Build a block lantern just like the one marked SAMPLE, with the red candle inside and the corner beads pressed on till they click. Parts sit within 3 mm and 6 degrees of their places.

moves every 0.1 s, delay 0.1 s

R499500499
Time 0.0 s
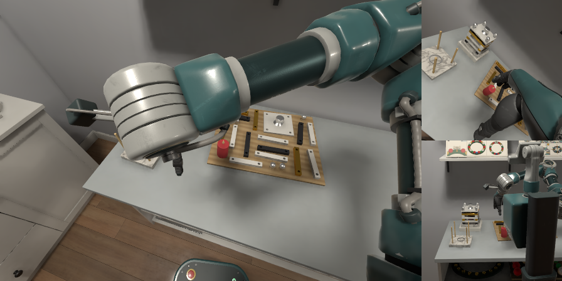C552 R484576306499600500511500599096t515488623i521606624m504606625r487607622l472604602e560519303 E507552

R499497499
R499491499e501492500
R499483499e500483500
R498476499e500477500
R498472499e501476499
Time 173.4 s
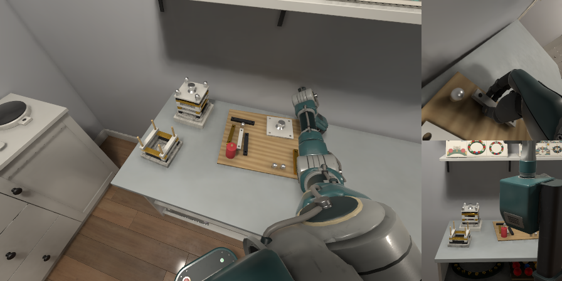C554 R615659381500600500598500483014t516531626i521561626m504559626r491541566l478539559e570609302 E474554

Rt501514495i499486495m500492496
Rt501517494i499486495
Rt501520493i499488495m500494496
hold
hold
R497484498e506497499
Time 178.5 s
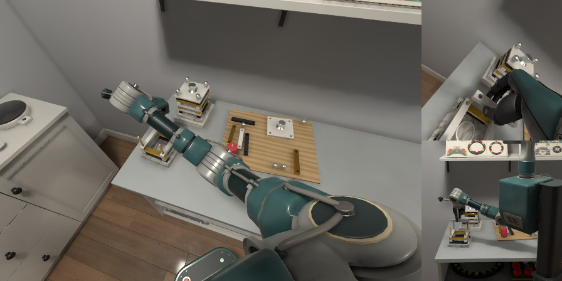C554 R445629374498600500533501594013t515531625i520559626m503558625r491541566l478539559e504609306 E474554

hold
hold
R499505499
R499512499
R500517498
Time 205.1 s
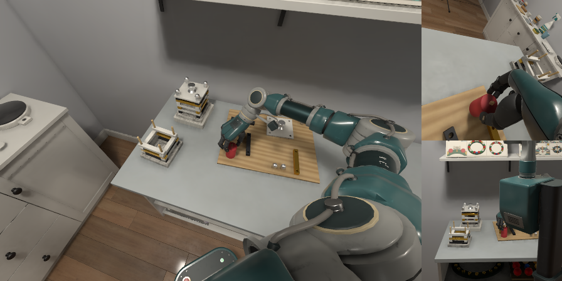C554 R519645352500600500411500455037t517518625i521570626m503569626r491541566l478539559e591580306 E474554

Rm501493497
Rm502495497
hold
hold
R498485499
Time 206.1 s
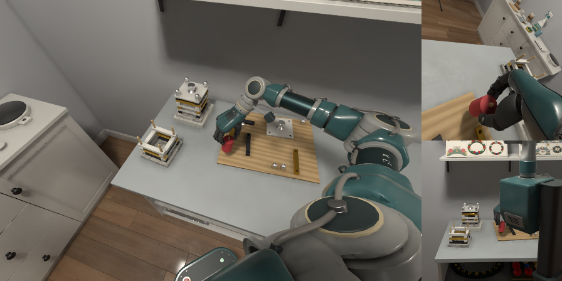C554 R512633352500600501408500462037t517515625i520567624m505566624r491541566l478539559e590578308 E474554

R448478504500517500500
R448479504500517500500e475504518
R447480504500517500500
R446481504501516500500
R446482503501517499500
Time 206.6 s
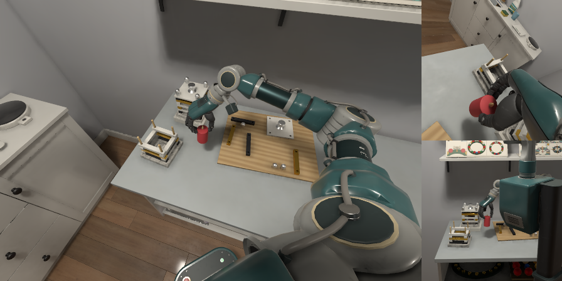C554 R487621355501600499400501490037t517515625i520567624m505566624r491541566l478539559e578581317 E474554

R446482503500517499500
R446483504500517499500
R447484504500517499500
R447484504501517498500
R450486503501516498500
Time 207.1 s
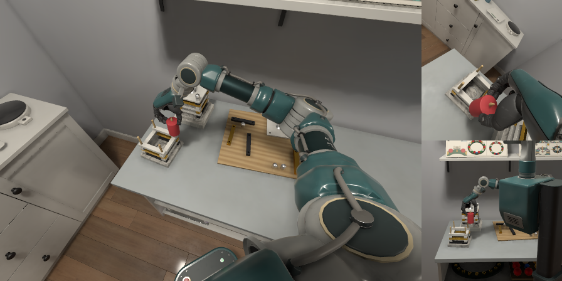C554 R460613358503600498402503520037t517515625i520567624m505566624r491541566l478539559e556582327 E474554

R460495502500513499500
R474505501500509499500
R488506500
hold
hold
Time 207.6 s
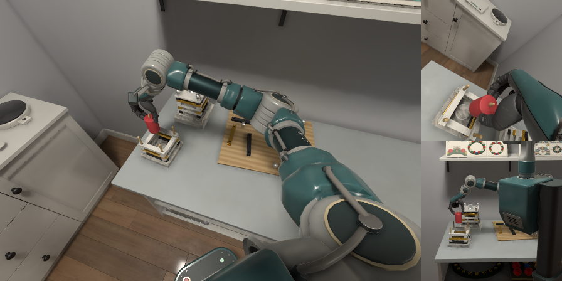C554 R443611360505600497408506539037t517515625i520567624m505566624r491541566l478539559e539582330 E474554

hold
R500510498500500500500e502502499
R501522499499501500500e504507497
R502533499
R501536499499500499500
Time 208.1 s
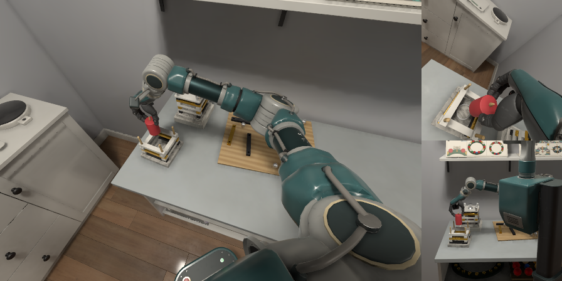C554 R443616360505600497408506539037t517515625i520567624m505566624r491541566l478539559e540583330 E474554

R500539497
R500539498
R500538498
R500534498
R500526498
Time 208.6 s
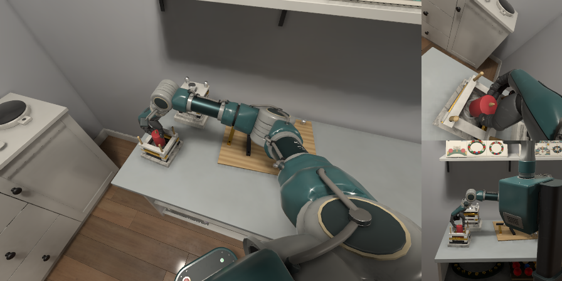C554 R443635360506600495408507539037t517515625i520567624m505566624r491541566l478539559e540591326 E474554

R500518498
R500509498
hold
hold
Rt500509499i501502501m499502501
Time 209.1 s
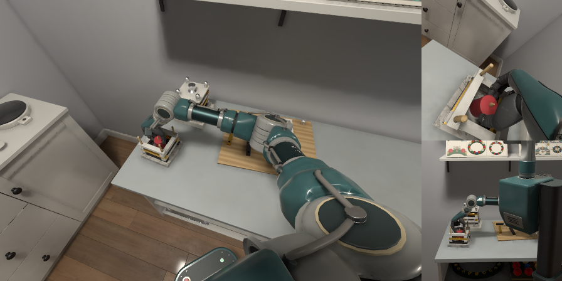C554 R443643360505600496408506539037t517514625i520566624m505566624r491541566l478539559e539595324 E474554

Rt500503500i500501501m500501501
Rt500499500i499500500m500501500
R500502499t500498500i499500499
Rt500497500i500501499m500501499
Rt500497500i500502500m500502500
Rt500495500i500508501m500508501
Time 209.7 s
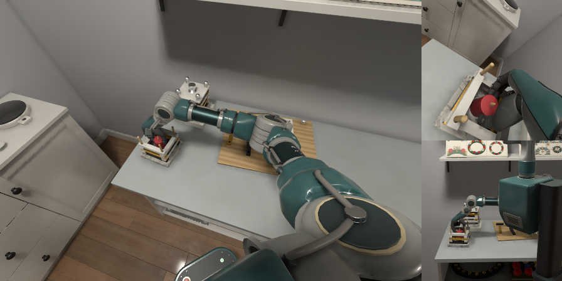C554 R443644360506600496408507539041t517512625i520569624m505568624r491541566l478539559e539595324 E474554

Rt499497500i502510501m501511501
Rt498501500i503509501m501511501
Rt498503499i502506500m501511501
Rt498503499i502505500m501511501
Ri502506500m501511501
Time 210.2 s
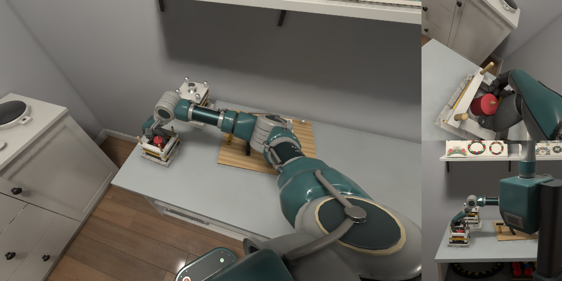C554 R443644360505600496408507539050t515512625i522577625m506575624r491541566l478539559e539595324 E474554

Rm501512502
Ri502506500m501512502
R497498499i502506500m501513502
R496485499i502507500
R496468499m500513502
R498452500t500499500i500502500m500506501e502479511
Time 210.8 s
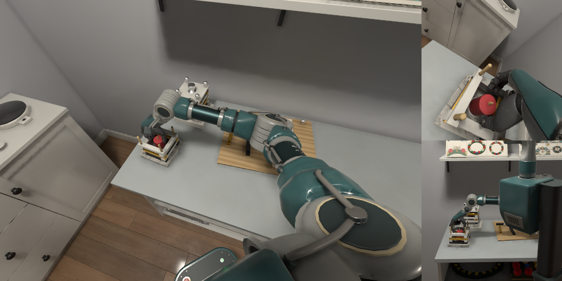C554 R443640360505600496408507540057t515513624i525584625m507587626r491541566l478539559e539594324 E474554

R504446500i499497500m499495499e505475512
R519453502501499501500m499492499
R534469504501498502500i499497500m499492499
R548491507501497502500m500496500
R553508508501497502500
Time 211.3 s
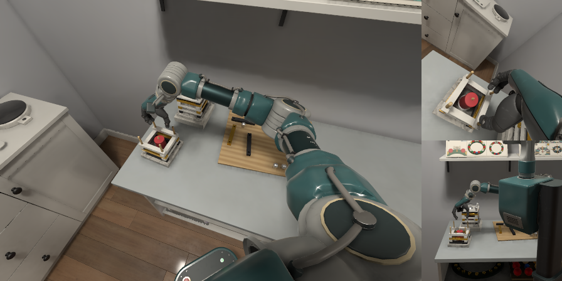C554 R453619362504600498407504538054t515513624i524582625m506582625r491541566l478539559e547585328 E474554

R556517508501497501500
R555518508501496501500
R555519508501496501500
R555520508500497501500
R555521508500497501500
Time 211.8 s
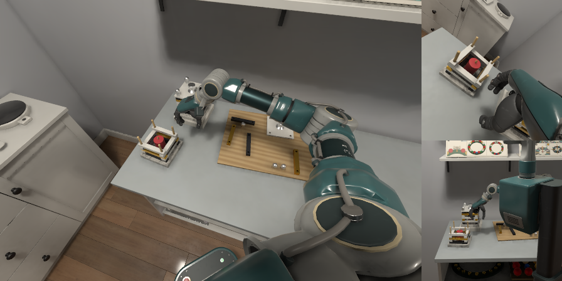C554 R481628366501600500405501532054t515512624i524581625m506581625r491541566l478539559e571584320 E474554

R554521508500497501500
R554522508500497500500
R554522508500497500500
R553523508500497499500e520491486
R550524507500497499500
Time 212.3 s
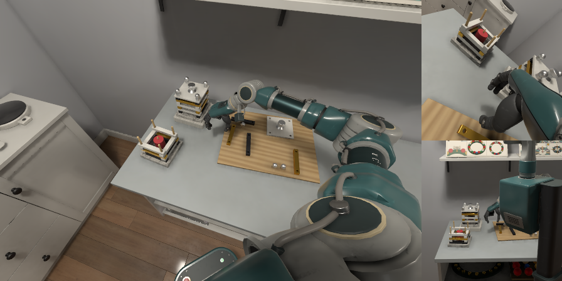C554 R508639371500600500404500526054t515512624i524581625m506581625r491541566l478539559e587581310 E474554

R536526504
R520527501500498500500
R506517499
R501506499
hold
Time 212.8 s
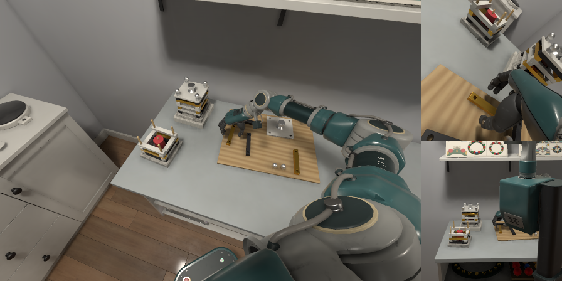C554 R521650373500600500403500523054t515512624i524581625m506581625r491541566l478539559e591581306 E474554

hold
R499500499t500505500i500494500m500494500
R498501499t500511500i500489500m500489500
R497502499t500512500i500488500m500488500
R498502499t500504500i499498500m500498500r500500499
R498502499t501515497i499493499m500493498r499500498l501500499
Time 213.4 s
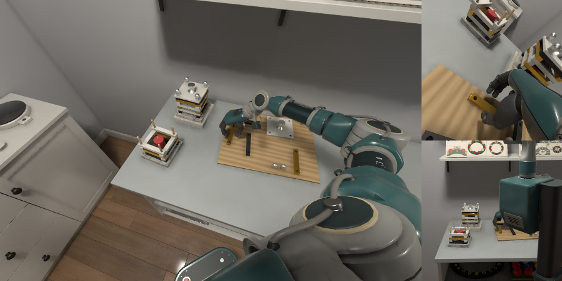C554 R521651373500600500403500523033t515523624i524570625m506570625r491541566l478539559e590582306 E474554

R499502499t500501500i500498500m500498500r499500500l501500500
R498502499t501507499i500495500m500495499r500500499
R498503499500499500500t502518495i499489498m499490497r500500498l500500498
R499507499t500497501i500501500m500501500r500500501l500500501
R499511499t499493502
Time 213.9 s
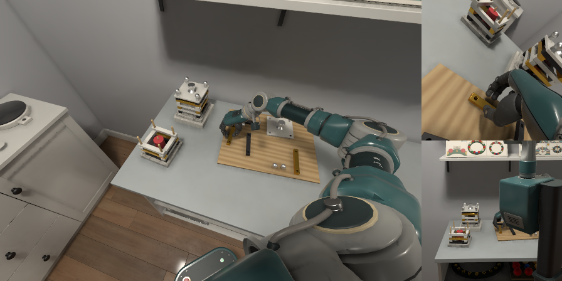C554 R520653374500600500403500523010t516537621i523562624m506562623r490541564l479539558e589583307 E474554

R499513498r500500502
R500511498
R500506498
hold
hold
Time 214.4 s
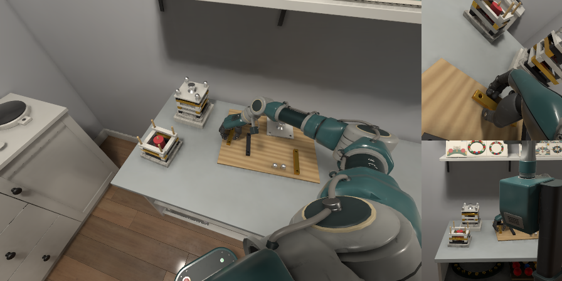C554 R520658374500600500403500522028t515526625i524568625m506568625r490540566l479539560e588585307 E474554

Rt501508500i497493501m498493501
Rm498491501
Ri498493500m498491500
Ri500494499
Rt500505499i500491498m499495498
Rt500508498i500490498m500494498
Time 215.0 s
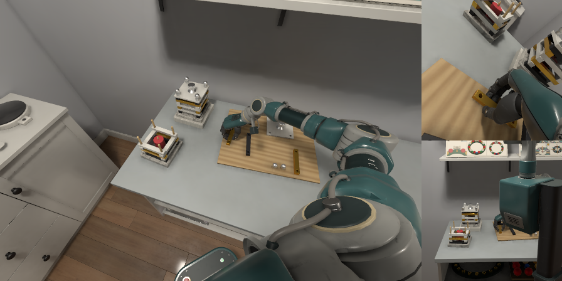C554 R520658374500600500403500522015t516531625i521561626m504560626r490540566l479539560e588585307 E474554

Rt501512497m500493498
Rt501515496m501493498
Rt502519494
Rt502522493m501494497
hold
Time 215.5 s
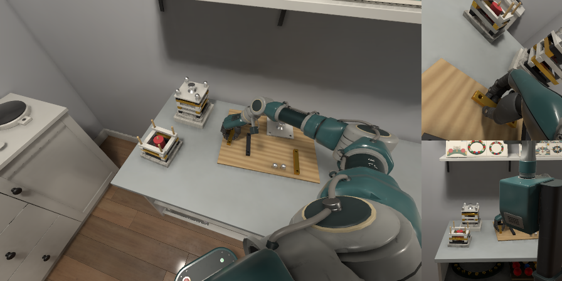C554 R520658374500600500403500522013t516531625i522559626m504558626r490540566l479539560e588585307 E474554

hold
R498484499
R495468499t498504499m500498498
R486455498501501500500t498505499
R475454495t498507498m499496497
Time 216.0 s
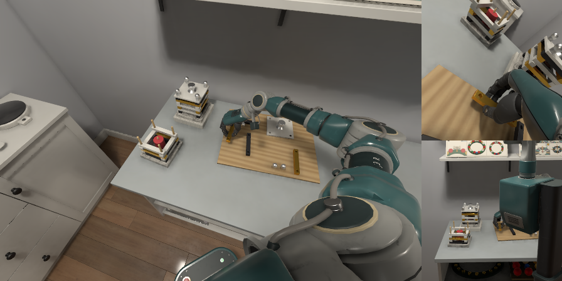C554 R519650373500600500403500523014t515531625i522560626m504560626r490540566l479539560e589583307 E474554

R461460493500501500500t500511497m499495497
R451468492500501500500t502515495m500494497e484499515
R446476490500501500500t503519494m501493498
R445478490500502500500
R444481489
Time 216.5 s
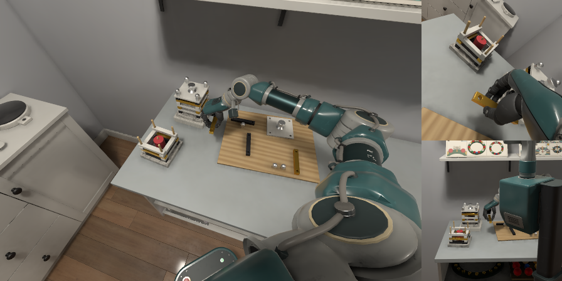C554 R497633370500600500403500525013t514531625i522559626m503560625r490540566l479539560e584580313 E474554

R444482489500502500500
R443483489t500505499m501498499
R443483490501502500500t500507499m501496499
R443484489t501510499
R444485489500501500500t502514497m500494498e456500516
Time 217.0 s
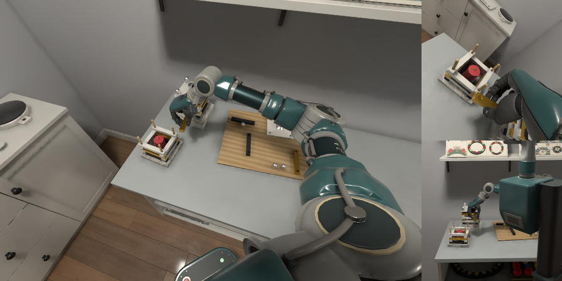C554 R469624365501600500404501528014t514530625i522558626m504560626r490540566l479539560e566585322 E474554

R443485489500501500500t503518495m500493497
R443486489500502500500t504521493m500492496
R443487489500502500500
R447489490501502499500
R458497491t499503498m500498499
